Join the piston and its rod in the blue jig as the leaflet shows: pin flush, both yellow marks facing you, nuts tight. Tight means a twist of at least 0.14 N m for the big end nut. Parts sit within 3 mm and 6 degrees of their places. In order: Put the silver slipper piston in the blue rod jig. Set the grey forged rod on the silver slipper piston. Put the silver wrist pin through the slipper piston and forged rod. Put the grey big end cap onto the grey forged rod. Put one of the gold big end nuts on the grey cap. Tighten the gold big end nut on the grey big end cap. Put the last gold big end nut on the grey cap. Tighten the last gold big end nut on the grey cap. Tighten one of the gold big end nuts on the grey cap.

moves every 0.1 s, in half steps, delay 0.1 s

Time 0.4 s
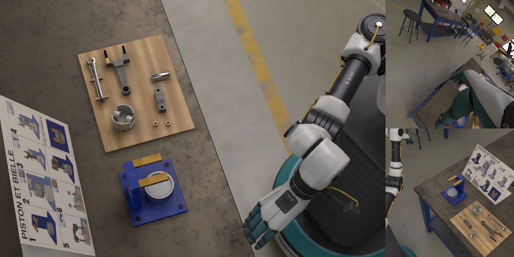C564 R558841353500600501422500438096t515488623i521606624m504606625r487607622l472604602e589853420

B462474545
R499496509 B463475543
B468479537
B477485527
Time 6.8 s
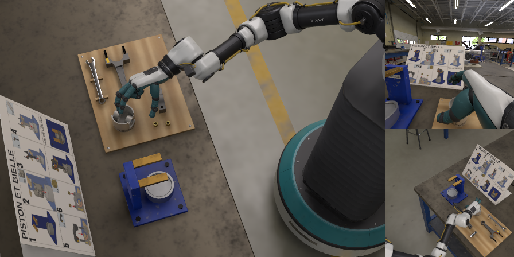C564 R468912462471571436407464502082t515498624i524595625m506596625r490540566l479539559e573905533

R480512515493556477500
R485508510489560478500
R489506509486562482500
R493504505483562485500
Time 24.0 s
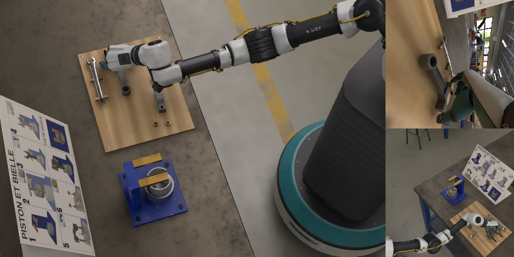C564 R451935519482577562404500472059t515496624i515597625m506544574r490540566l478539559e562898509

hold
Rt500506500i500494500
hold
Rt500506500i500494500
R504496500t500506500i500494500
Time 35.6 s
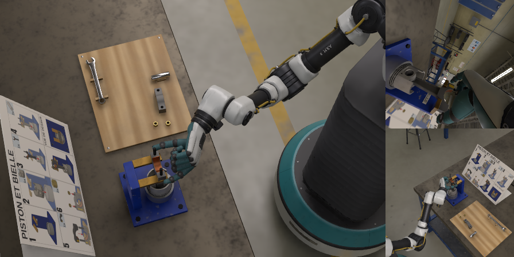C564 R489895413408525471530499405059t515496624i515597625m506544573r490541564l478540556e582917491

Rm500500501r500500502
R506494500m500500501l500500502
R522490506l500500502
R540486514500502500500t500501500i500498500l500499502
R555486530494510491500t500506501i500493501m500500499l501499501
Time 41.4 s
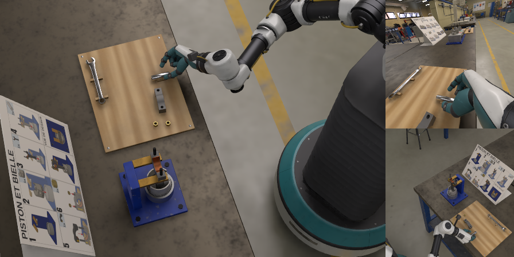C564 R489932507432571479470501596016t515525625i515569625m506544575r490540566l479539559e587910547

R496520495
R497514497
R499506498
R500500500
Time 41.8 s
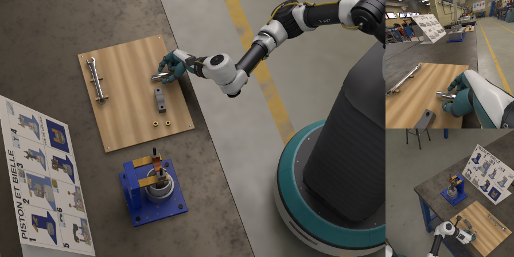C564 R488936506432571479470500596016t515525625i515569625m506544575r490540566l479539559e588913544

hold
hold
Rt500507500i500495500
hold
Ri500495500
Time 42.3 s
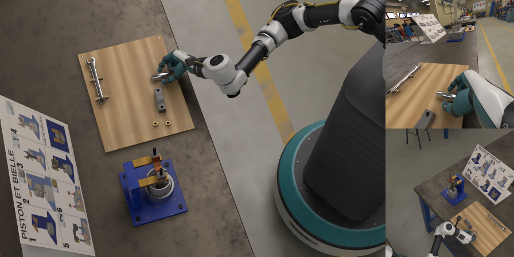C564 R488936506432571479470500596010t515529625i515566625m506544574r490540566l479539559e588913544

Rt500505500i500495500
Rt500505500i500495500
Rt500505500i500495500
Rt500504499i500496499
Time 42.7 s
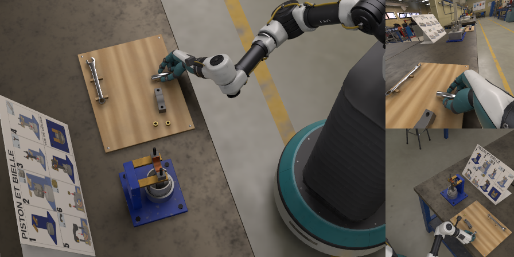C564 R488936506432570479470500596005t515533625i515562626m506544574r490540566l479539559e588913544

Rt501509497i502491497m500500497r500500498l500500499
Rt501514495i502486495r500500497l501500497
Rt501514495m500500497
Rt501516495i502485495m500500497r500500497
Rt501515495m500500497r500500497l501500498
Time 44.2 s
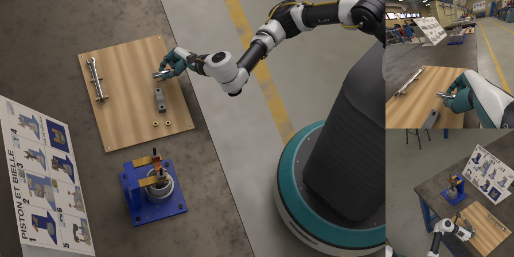C564 R489926501432570479470500596004t515534624i515561625m507545564r490541557l478541552e586916536

R529490400t502515495r500501499l500501499
R530490397499500503500
R530490397499502503500
R530490399
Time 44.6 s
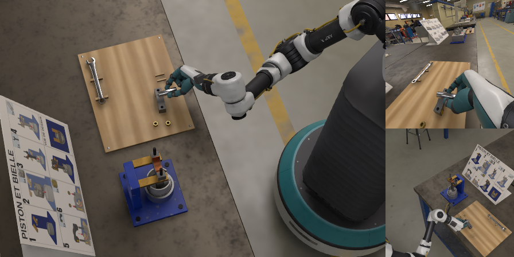C564 R496924477431570479471500596004t515534624i515561625m507545563r490542556l478542551e592926508

R529490400499500503500
R529490400499500503500
R529490400
R530490399499500503500
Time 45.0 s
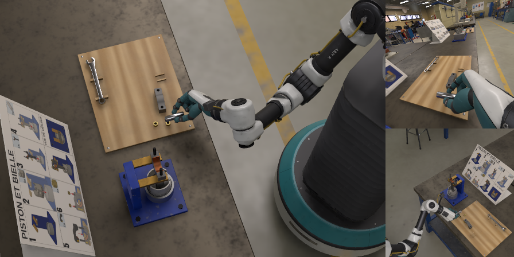C564 R501922456431569480472500596004t515534624i515561625m507545563r490542556l478542551e599926484

R529490402
R529490402499500503500
R524492404
R517494409
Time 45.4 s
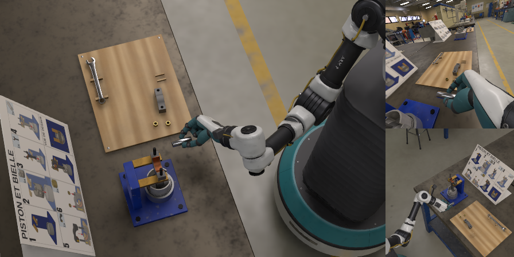C564 R506921435430568480472500596004t515534624i515561625m507545563r490542556l478542551e604920467

R506498418
R498500430
R494502448
R495500465
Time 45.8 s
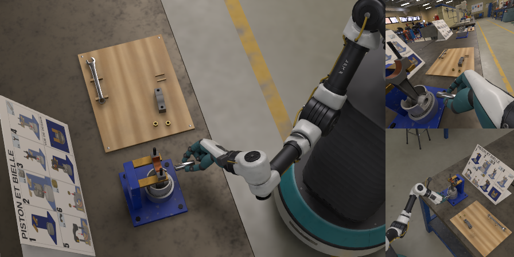C564 R506922421429568480472500596004t515534624i515561625m507545563r490542556l478542551e602913458

R497500477
R499496487
R502496495
hold
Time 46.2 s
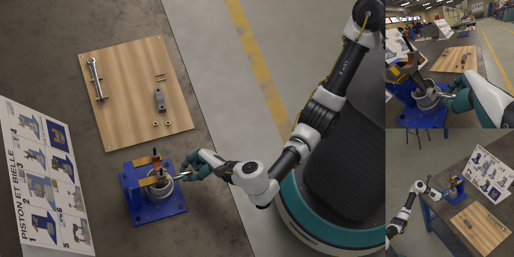C564 R505922417430568480472500596004t515534624i515561625m507545563r490542556l478542551e601910456

R502496499
R502496499
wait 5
R503496503
hold
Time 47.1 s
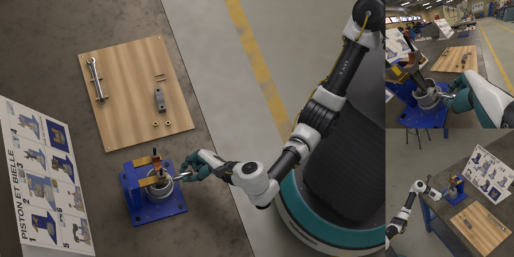C564 R505922417430568479472500596004t515534624i515561625m507545563r490542556l478542551e601910456

hold
hold
R502494499501502502500
R497494499499504503500
R493494499499504503500
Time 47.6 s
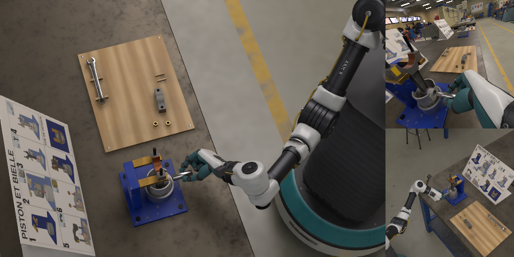C564 R504922417429567480473500596004t515534624i515561625m507545563r490542556l478542551e601910455

R491496499499504503500
R493496499
R492496497
R492494497
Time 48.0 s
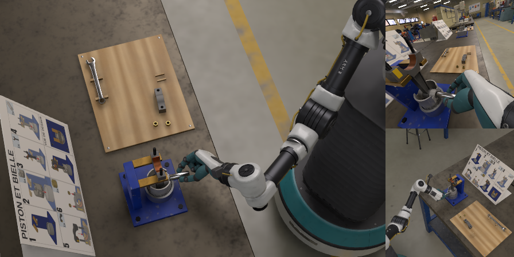C564 R502922416428566481475500597004t515534624i515561625m507545563r490542556l478542551e599908455

R492496497
R492496497t503515495r500501499
R492496497
R494494496
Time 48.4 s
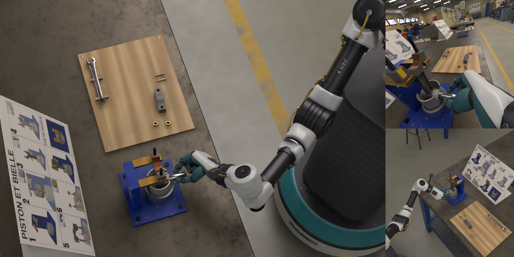C564 R499922416428566481475500597004t515534624i515561625m507545563r490543556l478542551e597906454

R494496496
R492496497
R492496497
R495496498
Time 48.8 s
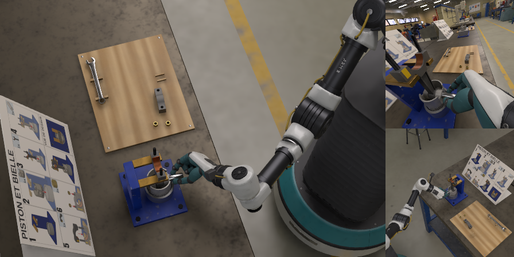C564 R498922415428567481475500597004t515534624i515561625m507545563r490543555l478542551e595904453

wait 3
Rt501507498i501492498
Rt499500500i500499500
Rt500498500i500502500
Rt500496500i500504500
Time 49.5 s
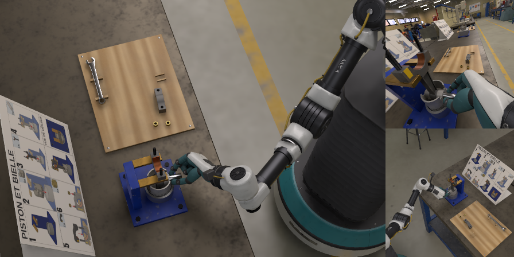C564 R497922415428566481475500597006t515533625i515562626m507545563r490543555l478542551e595904453

Rt501493500i500506500m500500502r500499502l500499501
Rt500493500m500501504r500498506l501497503
Rt500496500i500502500m500500505r500499504l500499504
Rm500498508r500497504l501498504
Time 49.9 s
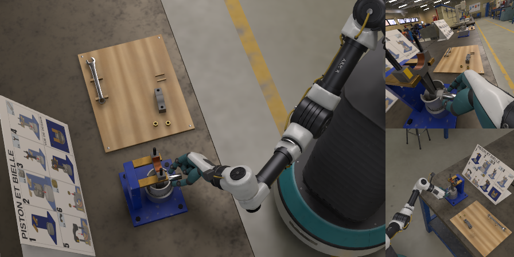C564 R497922415428566481475500597016t515526625i515568626m507545567r490541560l478540553e595904453

Rr500499505l501499506
hold
R507496501m499500502l500500503
R517496504501498502500m499500502r500500502
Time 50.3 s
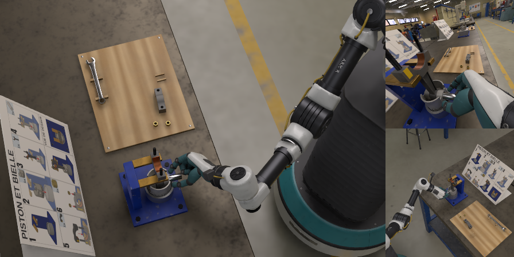C564 R497922415428566481475500597015t515526625i515568626m507543573r490540564l479539559e595904453

R529496508501496502500r500500501l500500501
R539496512499494503500
R542496507499494503500
R536496494500496504500
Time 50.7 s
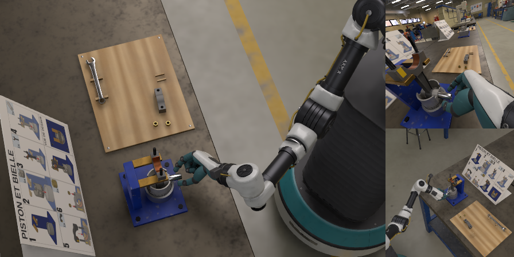C564 R503922417428566479472500596014t515526625i515568626m506543574r490540566l479539560e602911456

R526494483
R519496482501498502500
R511494489
R507496495
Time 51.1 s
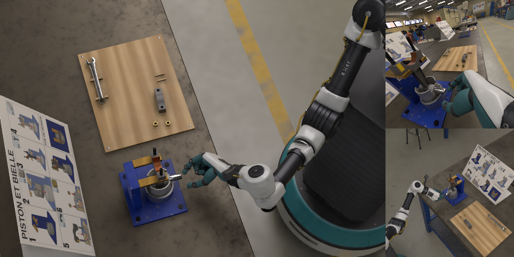C564 R508922413427564477470499595014t515526625i515568626m506543574r490540566l479539560e605911455

R506496498
hold
hold
R502496499
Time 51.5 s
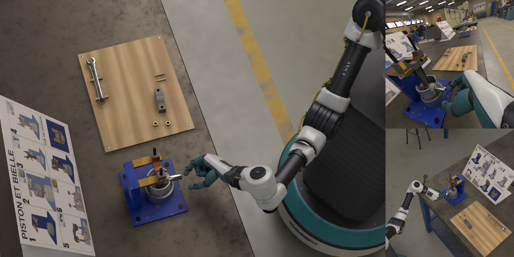C564 R508922413427564477470499595014t515526625i515568626m506543574r490540566l479539560e605911455

hold
R500496500
R496496500
R492496497
R492496497
R492496497
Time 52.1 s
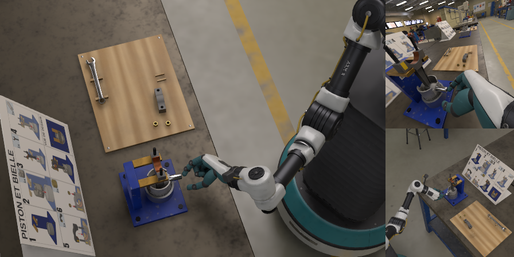C564 R506922412427564477470499595014t515526625i515568626m506543574r490540566l479539560e603910454

R492494497498500501500
R492496497
R493496499
R492496497
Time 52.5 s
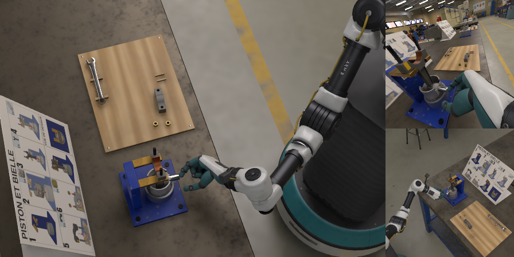C564 R504922412427564477470500595014t515526625i515568626m506543574r490540566l479539560e602909454

R490496497
R490496497
R492496497
R494496496
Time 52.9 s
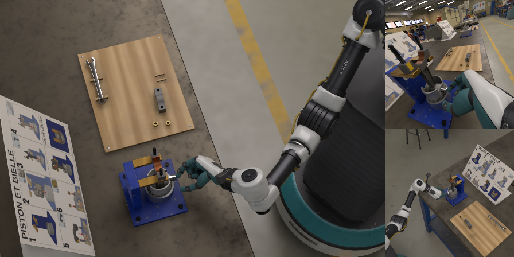C564 R502922411427564477470500595014t515526625i515568626m506543574r490540566l479539560e599907453

R492494497
R492496497
R492496497
R492496497
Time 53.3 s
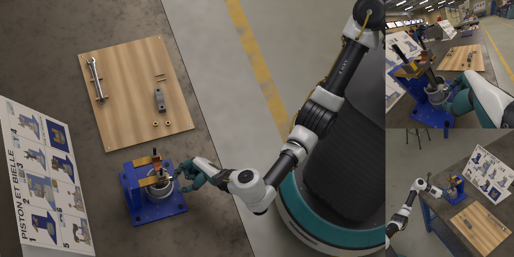C564 R500922410427564477470500595014t515526625i515568626m506543574r490540566l479539560e598905453

R492494497
R493496499
R496496500
hold
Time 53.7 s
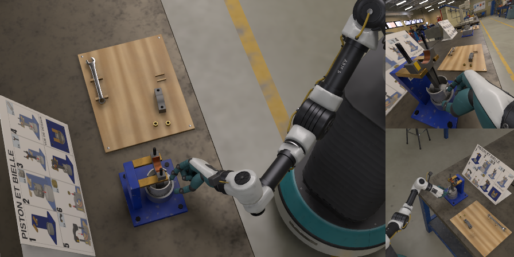C564 R498922410427564477470500595014t515526625i515568626m506543574r490540566l479539560e596903452

R502496499
hold
R502496499
hold
hold
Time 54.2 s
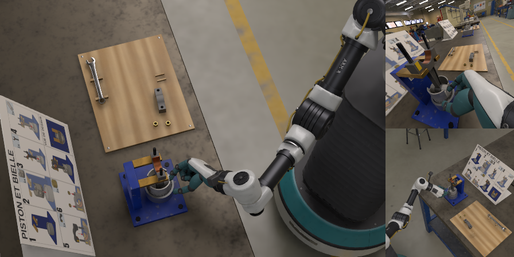C564 R498922410427564477470500595014t515526625i515568626m506543574r490540566l479539560e596903452

hold
R508496503
R515494505
R529484508
R539472510
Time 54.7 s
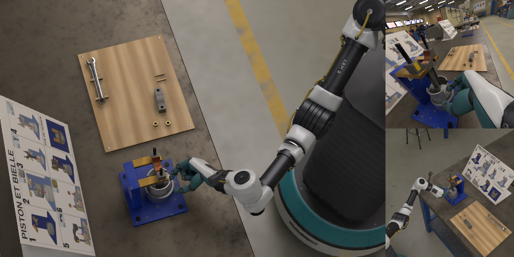C564 R500921410427564477470500595014t515526625i515568626m506543574r490540566l479539560e598905453

R538472513500500500500
R530478510
R519486505
R512488502500500500500
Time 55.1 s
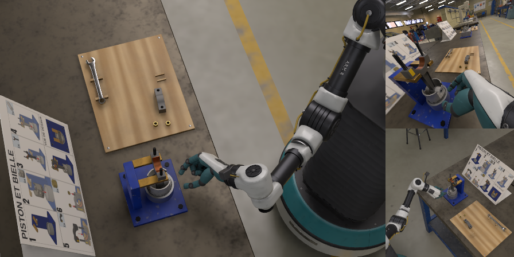C564 R506917412427564477470500595014t515526625i515568626m506543574r490540566l479539560e603909453

hold
hold
hold
hold
R504496500
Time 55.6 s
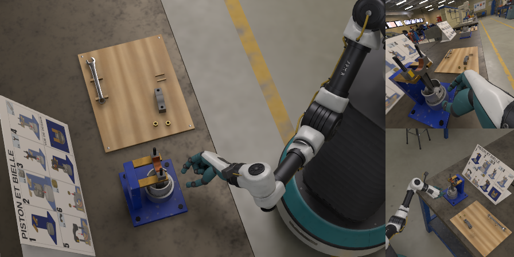C564 R507916412427564477470500595014t515526625i515568626m506543574r490540566l479539560e603909453

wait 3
Rt500499500i500502500
Rt500491502i500511502m500501510
Rt499478502i503524502m499514535
R503496501t500470500i503531499m498544548
